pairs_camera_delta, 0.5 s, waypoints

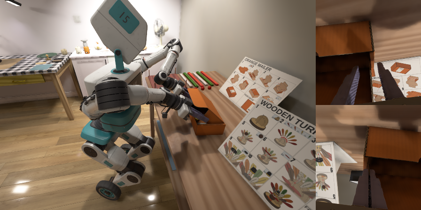R 239 71 762, 84 44 33, -2 -58 82, 2. L 233 -40 928, 84 43 33, -6 -53 85, 42. Base. Camera 585, 0 -83 -56

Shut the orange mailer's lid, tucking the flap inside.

R: position x=+0 y=+1 z=+0 rotation rx=+0.1 ry=+0.4 rz=+0.2 grip=-2 | L: position x=-2 y=+0 z=-1 rotation rx=+0.2 ry=-0.1 rz=-0.1 grip=+8 | base forward=+0 left=+0 turn_left=+0.0
